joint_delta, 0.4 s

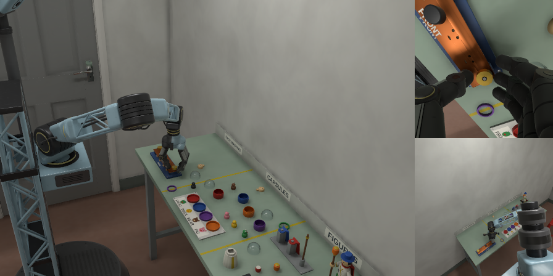R joints 59 61 76 126 107 -64 -91, 574 -27 55, 0 -1 -100, 87 -50 0, 32, tips 0 -29 176, 30 27 178, 0 27 178, -30 27 178. Torso joints 460. Base. Camera 14 -1658 1138, 36 80 -47, 92 -40 2

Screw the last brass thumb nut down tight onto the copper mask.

R515538527503474468134493t500505500i500495500m500495500r500496500
